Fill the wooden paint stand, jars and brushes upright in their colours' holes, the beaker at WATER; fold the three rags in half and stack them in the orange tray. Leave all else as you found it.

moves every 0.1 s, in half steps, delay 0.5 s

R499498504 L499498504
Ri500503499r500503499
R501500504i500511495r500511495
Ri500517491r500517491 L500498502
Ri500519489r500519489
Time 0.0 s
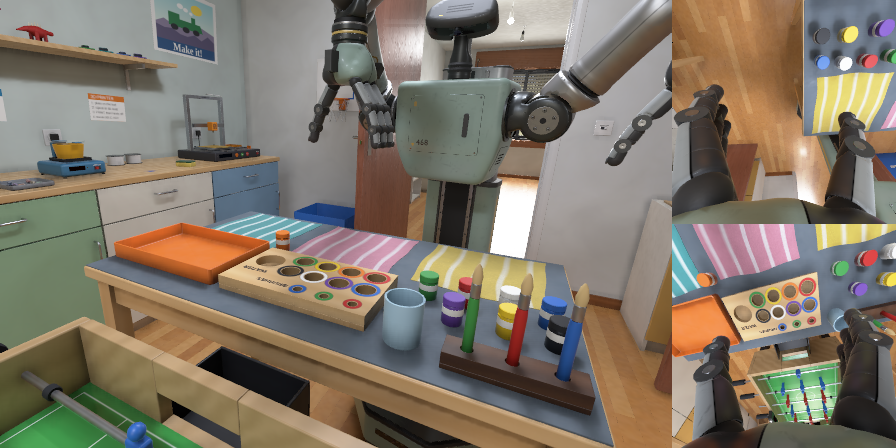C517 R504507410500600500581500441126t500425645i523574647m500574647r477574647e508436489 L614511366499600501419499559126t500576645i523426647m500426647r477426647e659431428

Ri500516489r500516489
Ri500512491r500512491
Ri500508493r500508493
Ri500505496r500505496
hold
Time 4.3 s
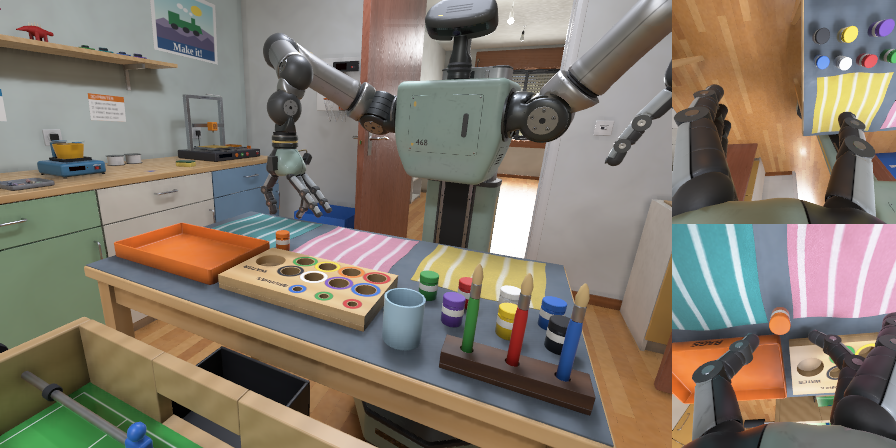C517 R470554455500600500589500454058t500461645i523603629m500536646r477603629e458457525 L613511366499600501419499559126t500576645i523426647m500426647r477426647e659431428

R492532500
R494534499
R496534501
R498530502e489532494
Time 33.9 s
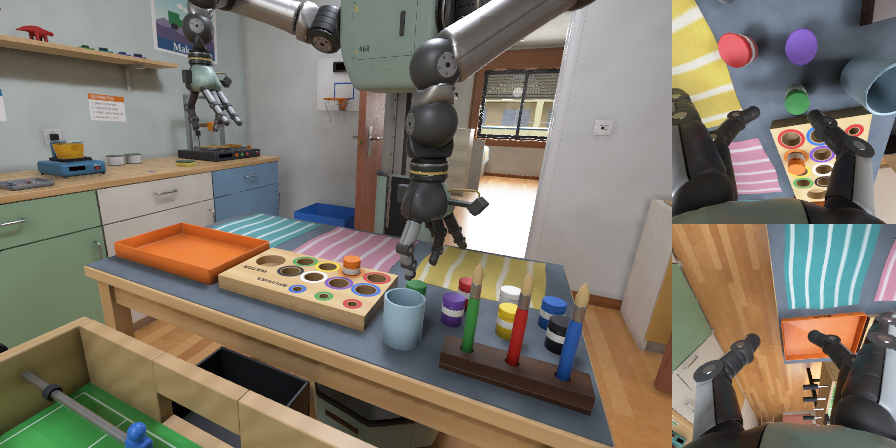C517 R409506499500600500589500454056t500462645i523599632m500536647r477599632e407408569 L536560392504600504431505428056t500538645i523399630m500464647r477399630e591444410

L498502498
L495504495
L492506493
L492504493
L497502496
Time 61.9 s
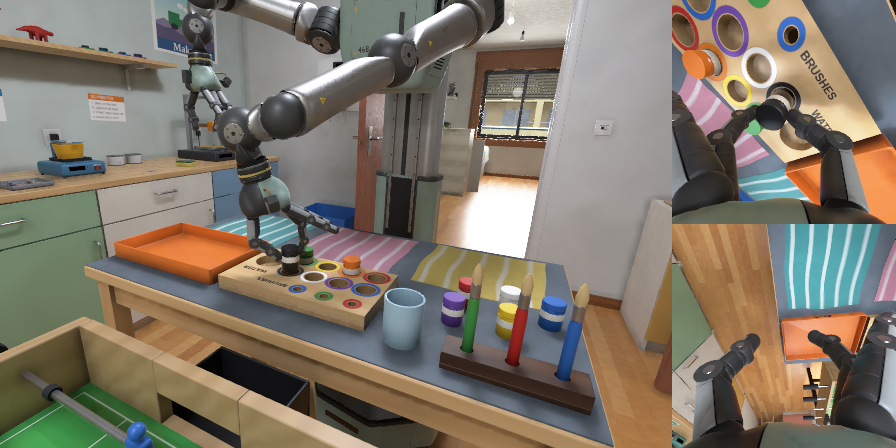C517 R409506499500600500589500454056t500462645i523599632m500536647r477599632e407408569 L473563409527596507409528470029t500512644i523394626m500465650r477394626e527472445

hold
R504500501 L507498505
R504506501e499510496 L505506503e500510500
R502514502e499518496 L505514503e498518500
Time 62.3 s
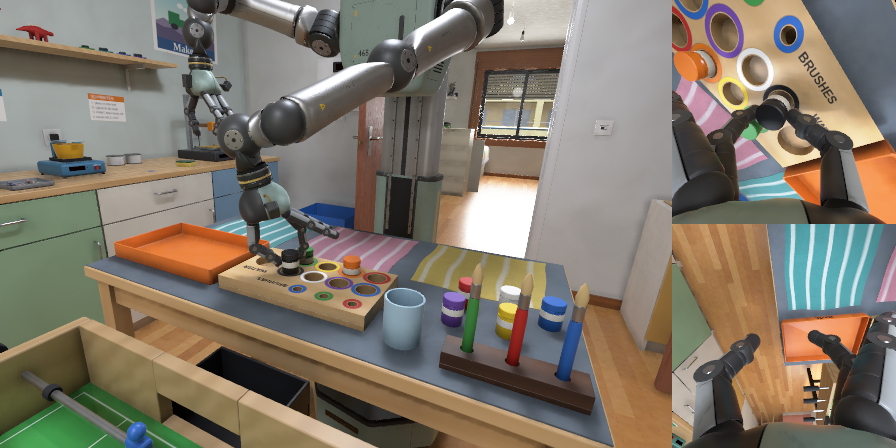C517 R409509499500600500589500454056t500462645i523599632m500536647r477599632e407410569 L473565409527596507409528470029t500512644i523394626m500465650r477394626e527474445

R502514502e499518496 L505514503e498516500
Le500502498
hold
hold
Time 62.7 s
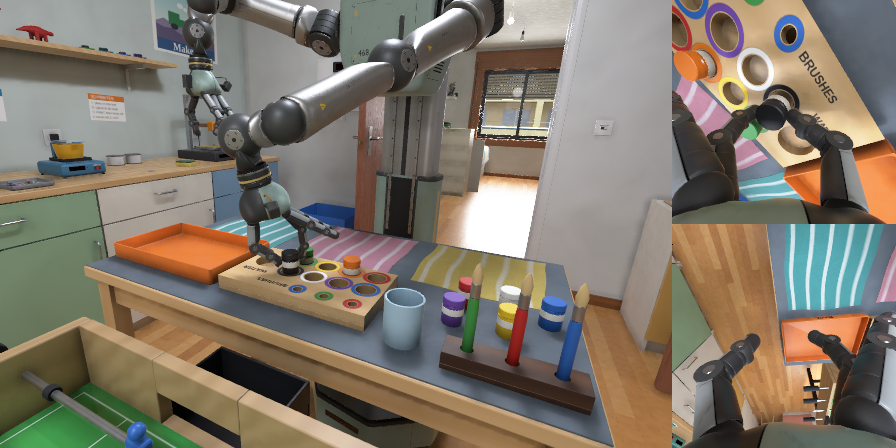C517 R409509499500600500589500454056t500462645i523599632m500536647r477599632e407410568 L473565409527596507409528470029t500512644i523394626m500465650r477394626e527474445

hold
Lt500505500m500502500
Lt500506499m500492500
Lt500505498m500492500
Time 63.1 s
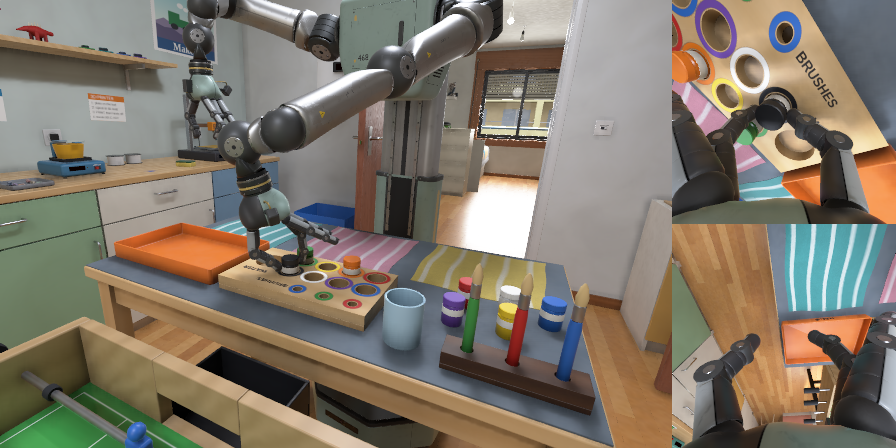C517 R409512499500600500589500454056t500462645i523599632m500536647r477599632e407413569 L473568409527596507409528470029t500511644i523394626m500465650r477394626e527477445

Lt500505499m500492500
Lt500503501m500498500
Lt500501502m500499499
Lt500499503
Lt500497502
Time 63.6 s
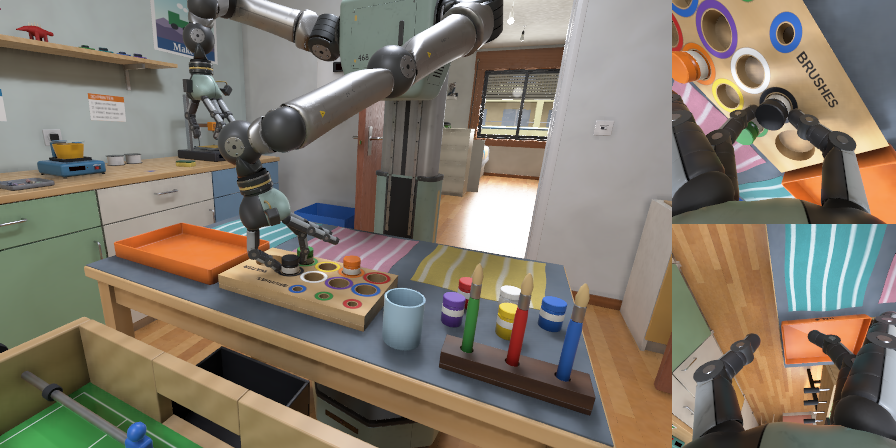C517 R409512499500600500589500454056t500462645i523599632m500536647r477599632e407413569 L473568409527596507409528470036t500515643i523394626m500461650r477394626e527477445

Lt500497502m500501499
Lt500499502
Lt500502501
Lt500506501
Lt500506500
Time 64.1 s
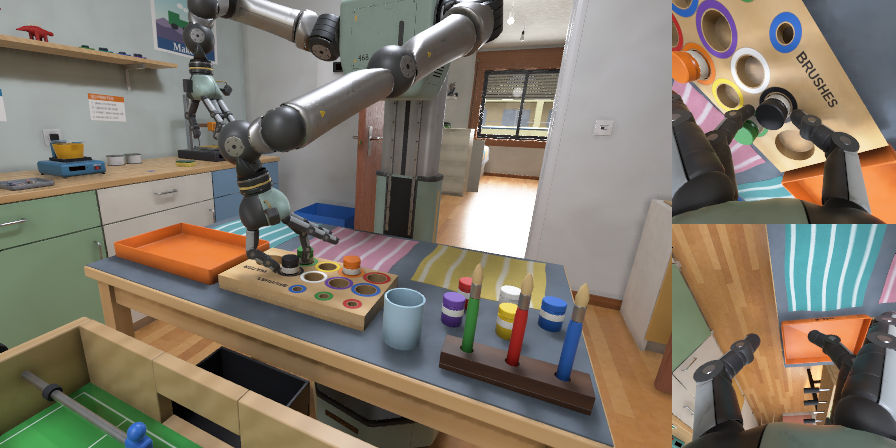C517 R409512499500600500589500454056t500462645i523599632m500536647r477599632e407413569 L473568409527596507409528470042t500516643i523394626m500457650r477394626e527477445

L507496505t500505499
L507490503t500505499
L505482503t500504499
L505474503t500501500m500500499
L507466503t500499501m500499499
L507458503
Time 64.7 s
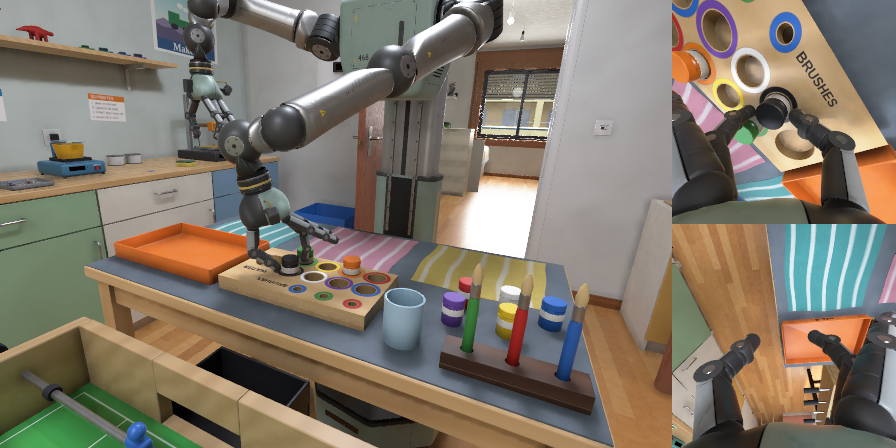C517 R409512499500600500589500454056t500462645i523599632m500536647r477599632e407413569 L473567409527596507409528470040t500515644i523394626m500458649r477394626e527477445

L505452503m500499499
L505450503
L505452503e497484495
L505456503
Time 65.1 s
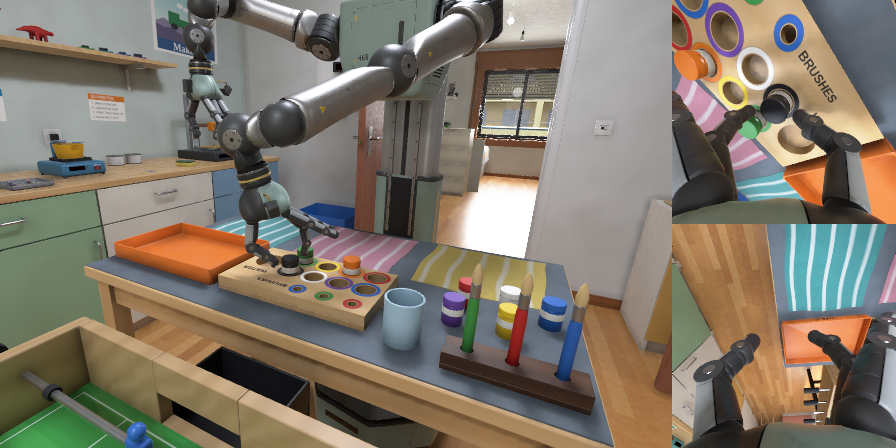C517 R409512499500600500589500454056t500462645i523599632m500536647r477599632e407413569 L473564409527596507409528470043t500519644i523394626m500458648r477394626e527476444

L505464503
L507470503
L507478503
L505486503
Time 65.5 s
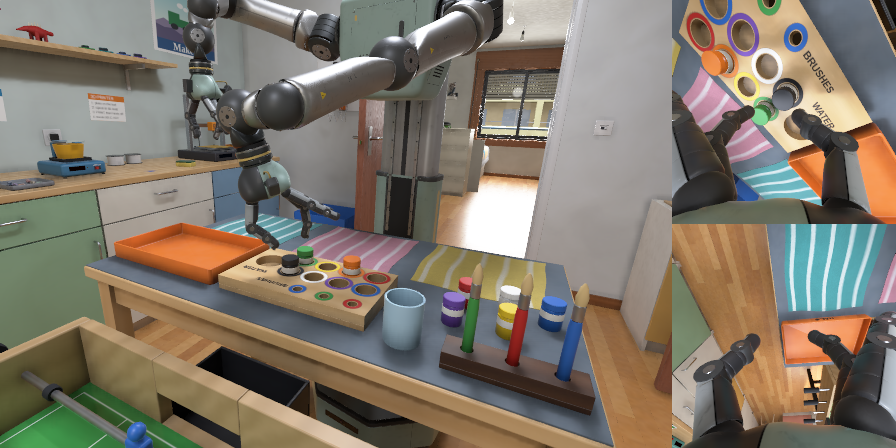C517 R409512499500600500589500454056t500462645i523599632m500536647r477599632e407413569 L474554409527596507409528470043t500518644i523394626m500457647r477394626e527473442

hold
L505496503
hold
hold
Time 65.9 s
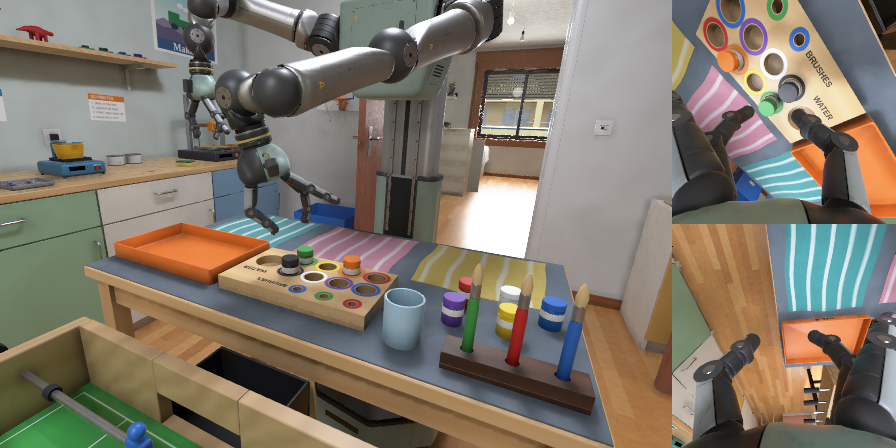C517 R409512499500600500589500454056t500462645i523599632m500536647r477599632e407413569 L473547409527596507409528470043t500518645i523394626m500457647r477394626e526470441

hold
L506498501498498502500
L503500495496492503500
L500504488493486506500
L498508480489478508500
L494510473486470513500e515518495
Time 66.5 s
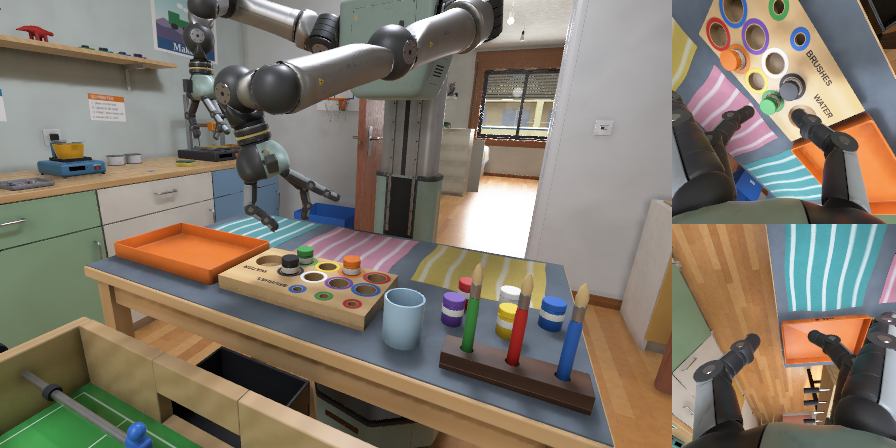C517 R409512499500600500589500454056t500462645i523599632m500536647r477599632e407413569 L473547409527596508409528470043t500518645i523394626m500457647r477394626e525469441

L487512468483464518500e517518492
L482514465482460520500e521526494
L478514464481456524500e528534496
L468512466480454531500e532536495
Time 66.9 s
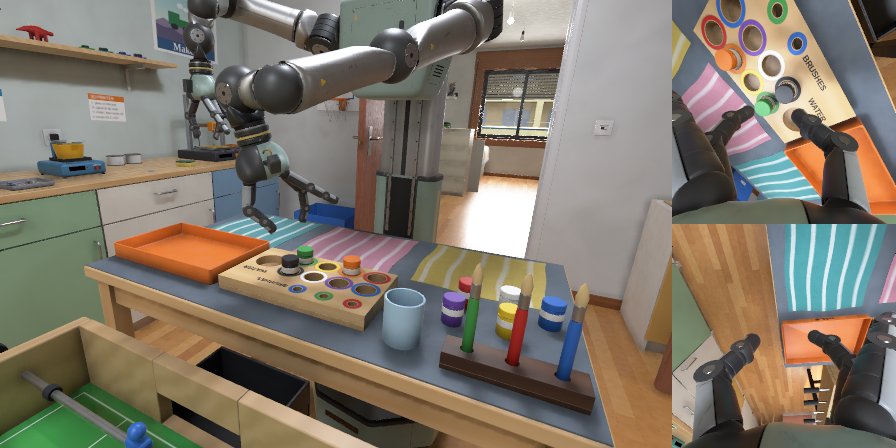C517 R409512499500600500589500454056t500462645i523599632m500536647r477599632e407413569 L472548407524597506411524462043t500518645i523394626m500457647r477394626e526470441

L462514473481454537500e536540497
L452512486484458542500e540544498
L444510504489460547500e545544499
L437502523496468550500e548540496
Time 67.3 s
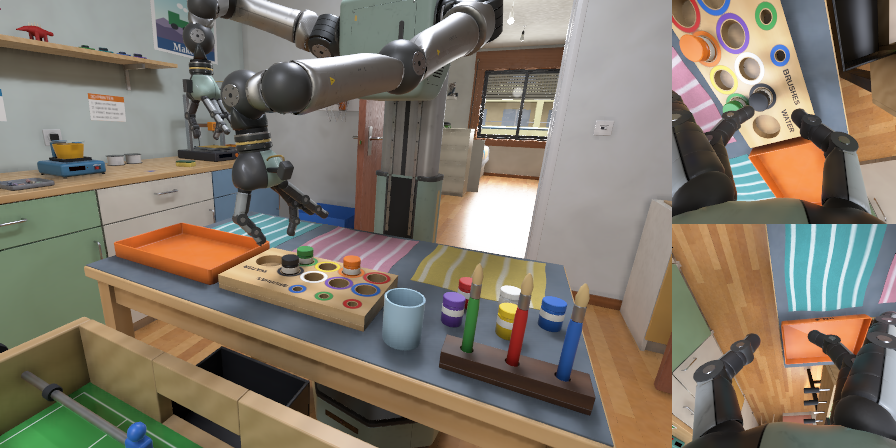C517 R409512499500600500589500454056t500462645i523599632m500536647r477599632e407413569 L468551399511599499423507436043t500518645i523394626m500457647r477394626e530475440

L434480536496486548500e547526488
L441448533490508541500e541500471
L457418517483530528500e534464450
L480406504476544513500e528436437
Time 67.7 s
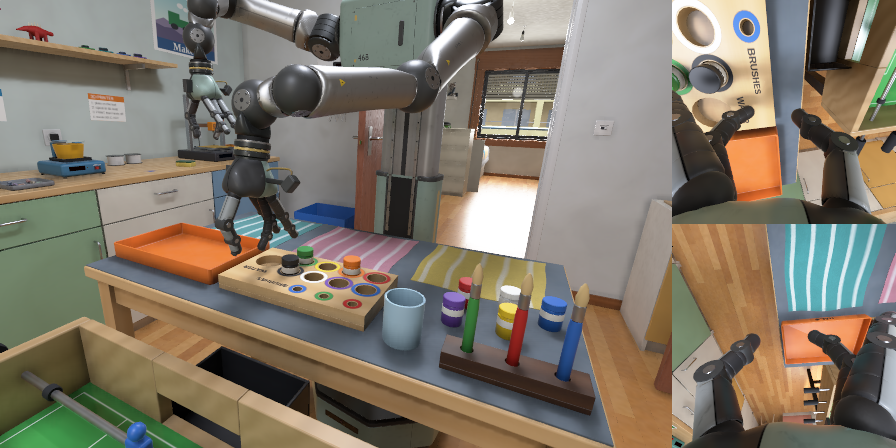C517 R409512499500600500589500454056t500462645i523599632m500536647r477599632e407413569 L457554394486598486451481415043t500518645i523394626m500457647r477394626e538484439

L504414501474548501500e527420435
L527434504476548493500e530414439
L550454506481546486500e534416446
L573474507486542481500e539420453
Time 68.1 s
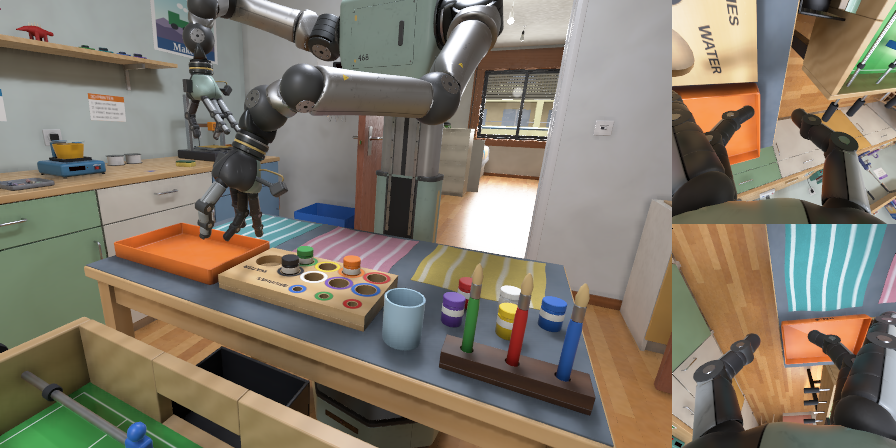C517 R409512499500600500589500454056t500462645i523599632m500536647r477599632e407413569 L443547400457588480464463414043t500518645i523394626m500457647r477394626e548490437

L591488505491536475500e540418459
L609500502496530472500e540420465
L620508499500526469500e543428473
L630512497501520467500e545432478
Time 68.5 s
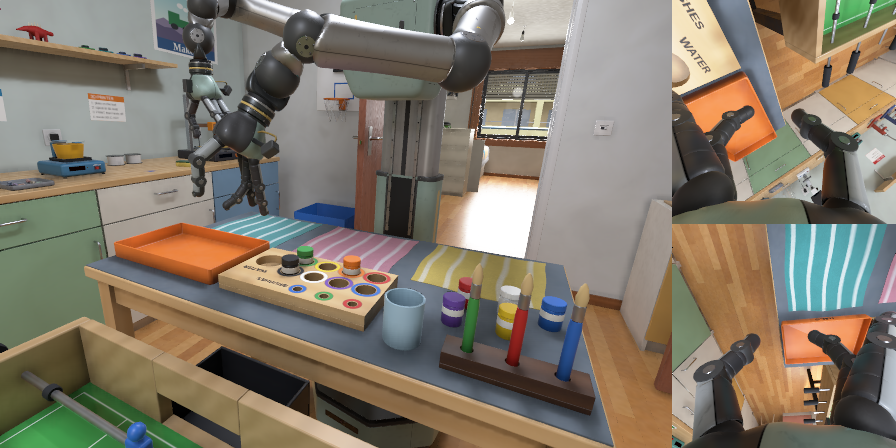C517 R409512499500600500589500454056t500462645i523599632m500536647r477599632e407413569 L445531401450585481438450440043t500518645i523394626m500457647r477394626e555475423

L634512496503514467500e544438485
L633510499508510468500e543442489
L627506502510506471500e539450492
L619504504509504474500e536458495
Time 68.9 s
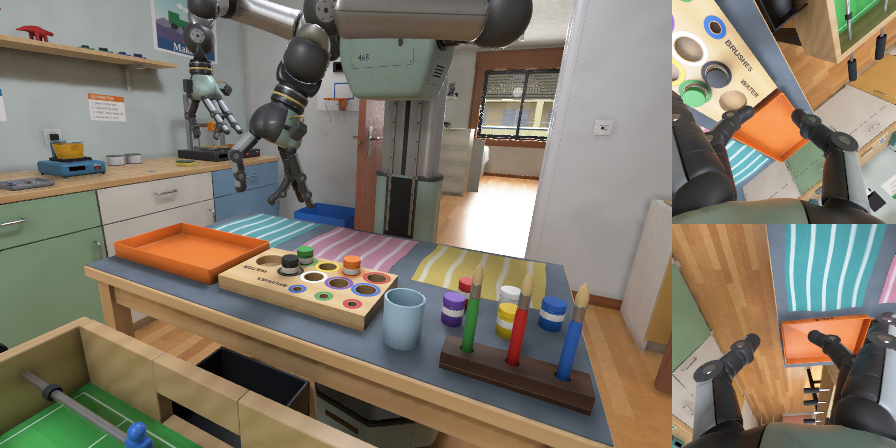C517 R409512499500600500589500454056t500462645i523599632m500536647r477599632e407413569 L465531403462592486417460461043t500518645i523394626m500457647r477394626e565458414

L605500505509502476500e528464496
L593500507508500478500e520470500
L577500508507498482500e516476501
L559498508507498486500e514482499
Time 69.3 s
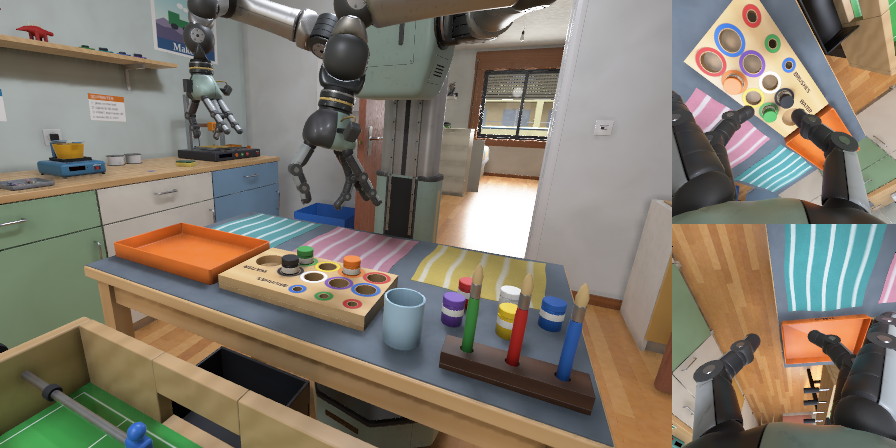C517 R409512499500600500589500454056t500462645i523599632m500536647r477599632e407413569 L494534403483598493407482469043t500518645i523394626m500457647r477394626e576445410

L540498506e510490500
Re499502496 L521496502503500495500
hold
hold
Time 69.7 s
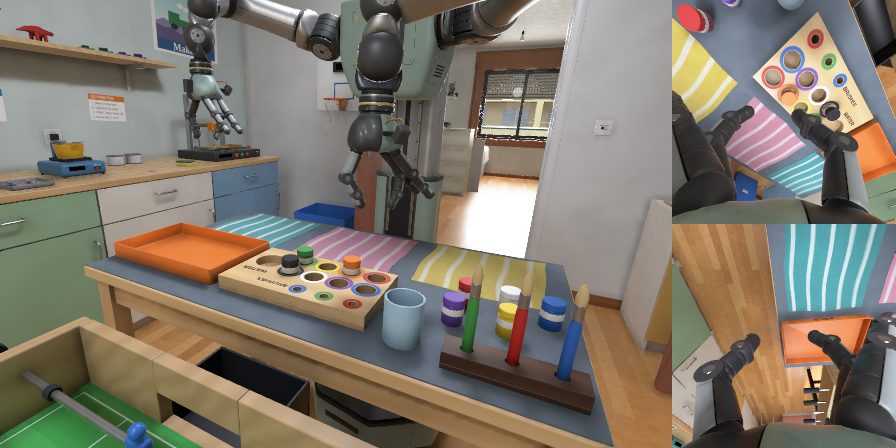C517 R409511499500600500589500454056t500462645i523599632m500536647r477599632e407413569 L516535404499600499405499469043t500518645i523394626m500457647r477394626e584437409

hold
L503500504
L505500503t500516500i500503503m500510499r500503503e498494498
L508500500t500518500m500509499e498492500
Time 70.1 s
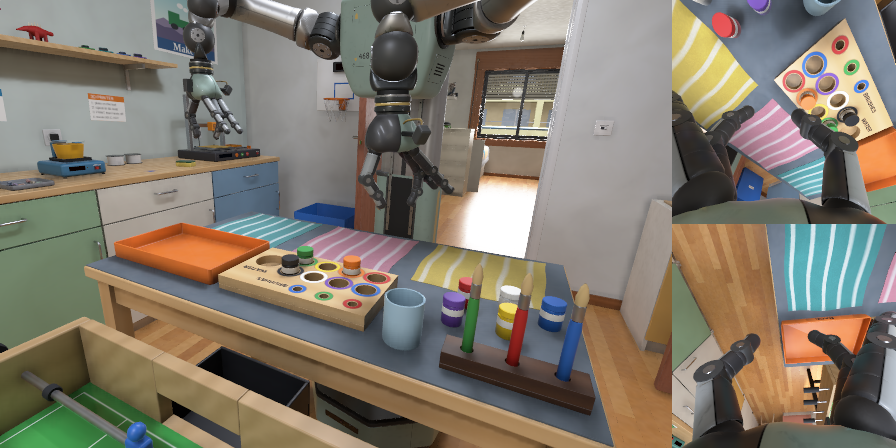C517 R409512499500600500589500454056t500462645i523599632m500536647r477599632e407412568 L523535405505600502405505469043t500518645i523394626m500457647r477394626e587434409

L515502495m500507500e502488502
L527508492t500508500e515488501
L536506488e523492501
L550512483
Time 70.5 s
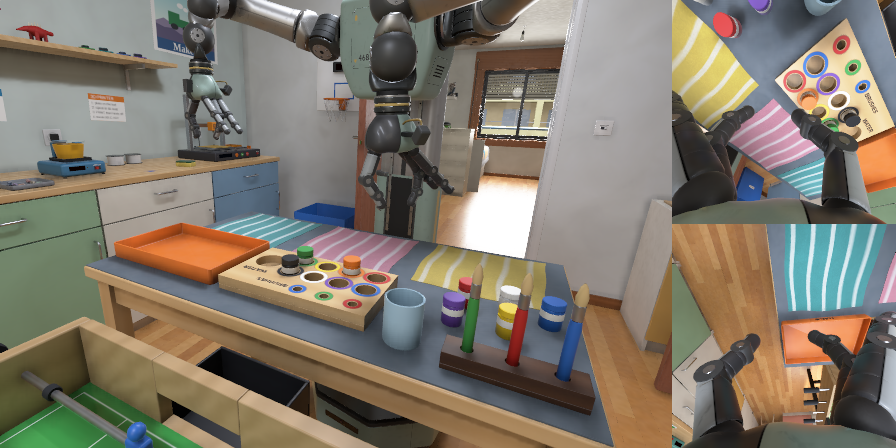C517 R409512499500600500589500454056t500462645i523599632m500536647r477599632e407413569 L523535405505600502405506469043t500518645i523394626m500458647r477394626e587435409

L561518479
L570520475
L578522473
L582522473
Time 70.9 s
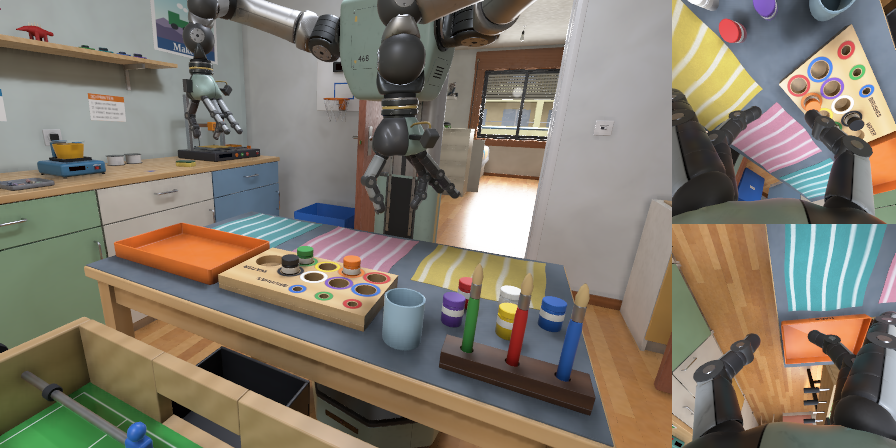C517 R409511499500600500589500454056t500462645i523599632m500536647r477599632e407414569 L527536403505600502405506469051t500534645i523397629m500466647r477397629e589432409

L584524472
L582524473498500500500
L582524473
L580524473
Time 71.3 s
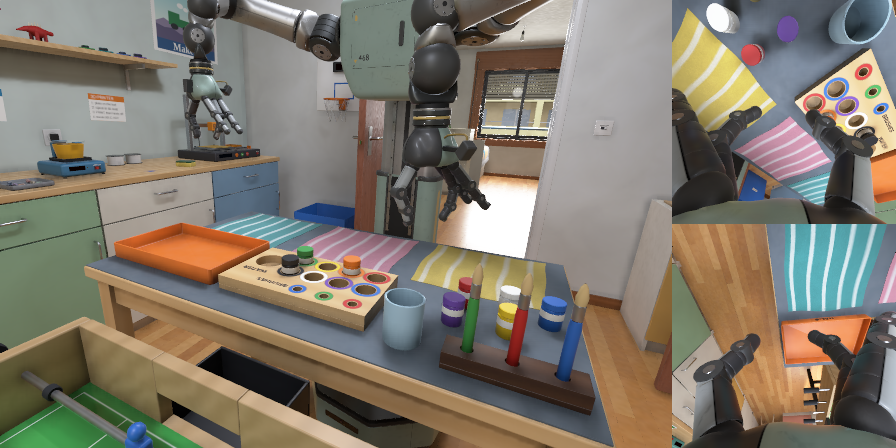C517 R409512499500600500589500454056t500462645i523599632m500536647r477599632e407413569 L540540398505600502405506469052t500535645i523397629m500466647r477397629e599434410

L574528474
L557538480
L540546487
L521546494
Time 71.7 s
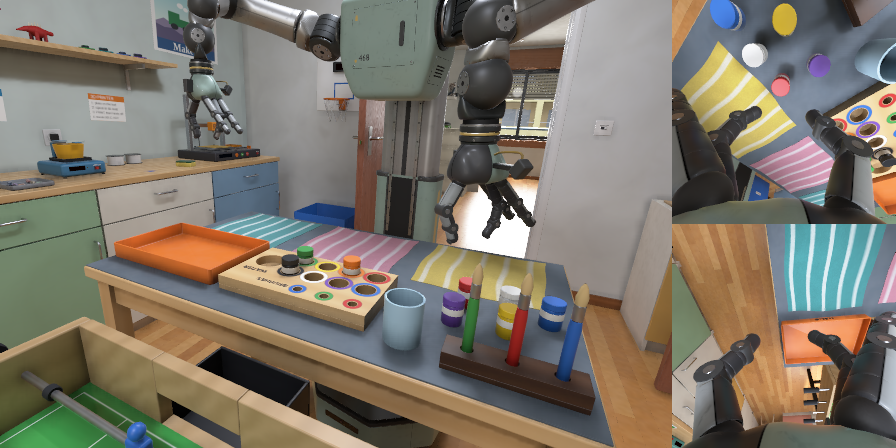C517 R409512499500600500589500454056t500462645i523599632m500536647r477599632e407413569 L558546391505600502405505469052t500535645i523397629m500466647r477397629e613436413

L510540498
L502526502
L501514504
L501506504
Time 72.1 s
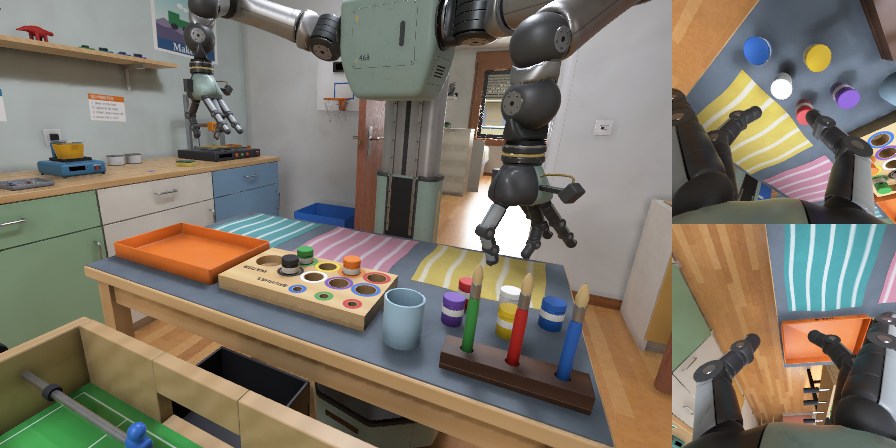C517 R409512499500600500589500454056t500462645i523599632m500536647r477599632e407413569 L572553386505600502405505469052t500535645i523397629m500466647r477397629e621439417

hold
hold
hold
hold
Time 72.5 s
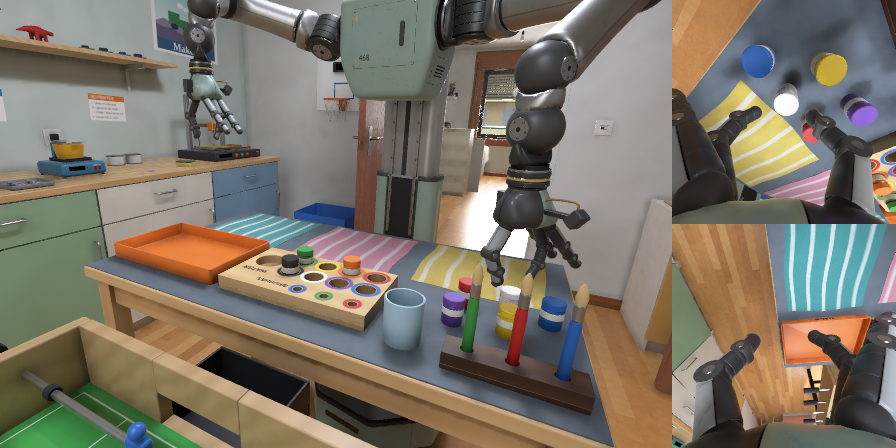C517 R409512499500600500589500454056t500462645i523599632m500536647r477599632e407413569 L574561385505600501405505469052t500535645i523397629m500466647r477397629e620443416

L498498500
L496498499
hold
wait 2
L500502502
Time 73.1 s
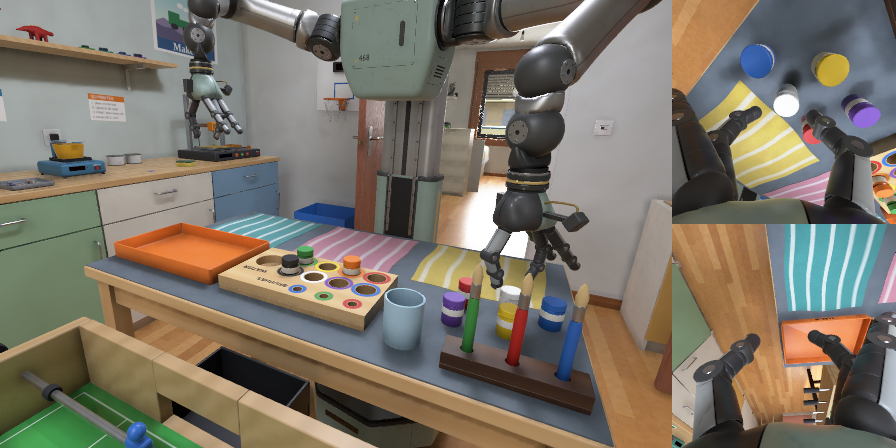C517 R409512499500600500589500454056t500462645i523599632m500536647r477599632e407413569 L574562385505600501405505469052t500535645i523397629m500466647r477397629e620443416

L500504502
L501508504
L501512504
L500516502
L502518502
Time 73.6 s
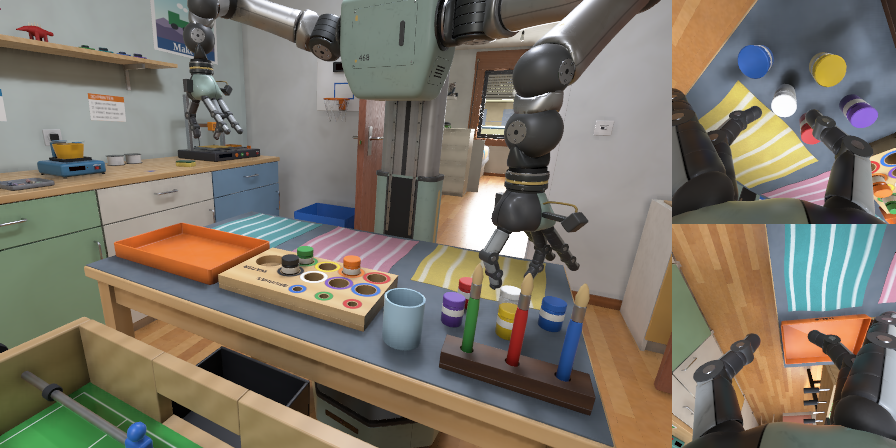C517 R409512499500600500589500454056t500462645i523599632m500536647r477599632e407413569 L573562385505600501405505469052t500535645i523397629m500466647r477397629e619443416

L502518502
L502516502
L501510504
L501504504
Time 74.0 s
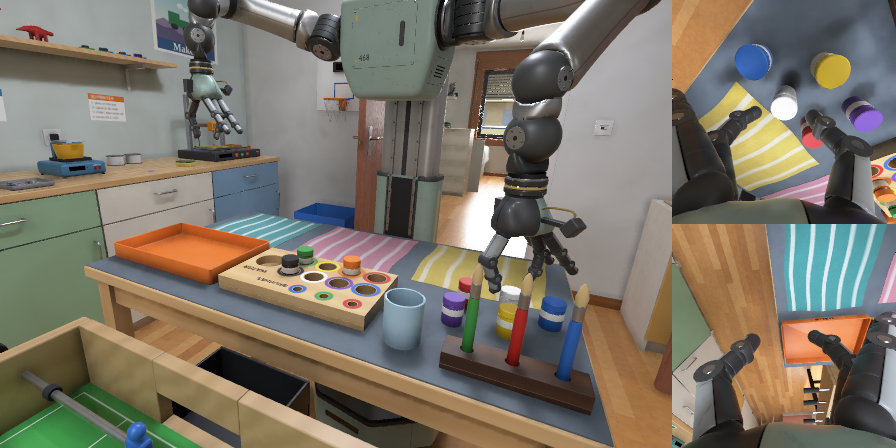C517 R409512499500600500589500454056t500462645i523599632m500536647r477599632e407413569 L573564385505600501405505469052t500535645i523397629m500466647r477397629e619444416

L500500502
hold
hold
Lt500498500m500502500
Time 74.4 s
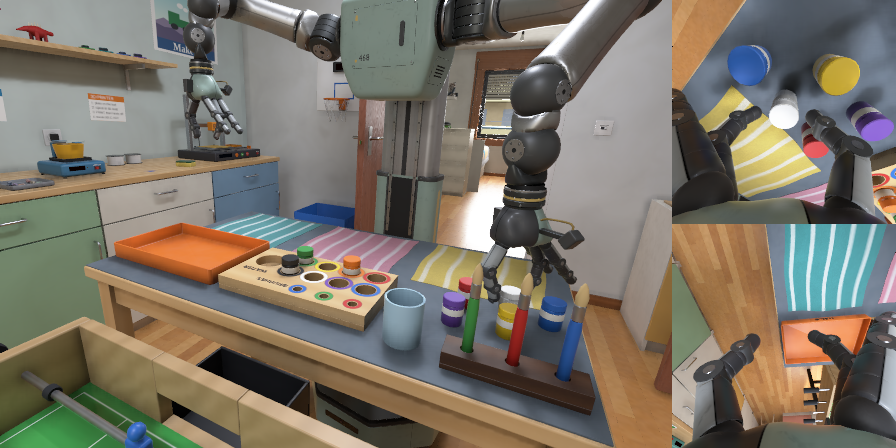C517 R409512499500600500589500454056t500462645i523599632m500536647r477599632e407413569 L573568385505600502405505469052t500535645i523397629m500466647r477397629e617446415

Lt500495500m500506500
Lt500492500m500509500
Lt500489500m500511500
Lt500488500m500511500
Lt500496499i500501501m500506498r500501501
Lt500493498i500503503m500512496r500503503
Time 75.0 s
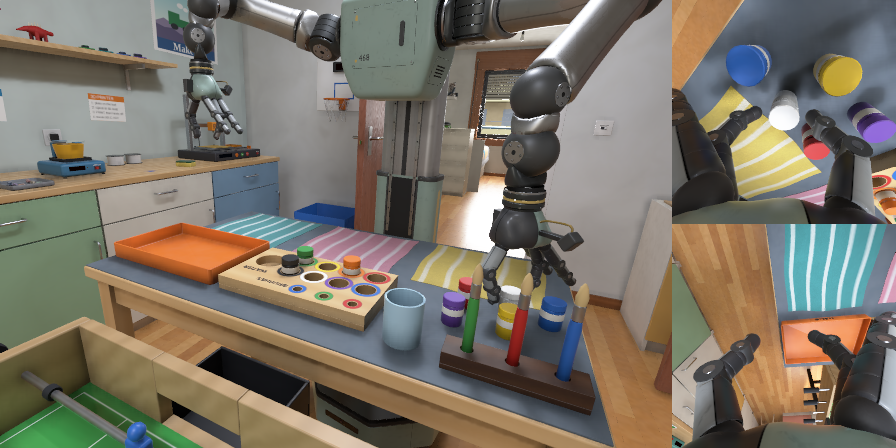C517 R409512499500600500589500454056t500462645i523599632m500536647r477599632e407413569 L573569385505600501405505469050t500534645i523397629m500467647r477397629e617447415

Lt500489496i500507506m500519493r500507506
Lt500488496i500508506m500519493r500508506
Lt500486496i500507506m500519493r500507506
Li500506505r500506505
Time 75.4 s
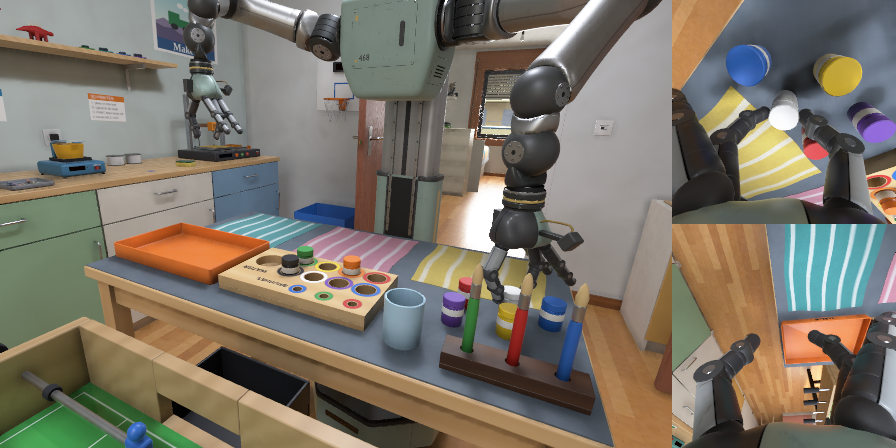C517 R409512499500600500589500454056t500462645i523599632m500536647r477599632e407413569 L573569385505600501405505469031t500525645i523397629m500477647r477397629e617447415

Lt500487496i500507504r500507504
Li500505503r500505503
Li500497498r500497498
Li500497498r500497498
